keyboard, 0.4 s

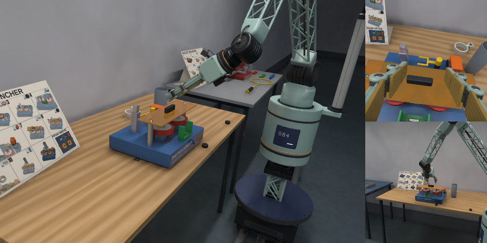R 6 325 1167, -69 65 33, 43 0 90, 86. Base. Camera 570, 3 36 93, 100 -9 0

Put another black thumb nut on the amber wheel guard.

> d60 f24 w14 k8 l18 x38
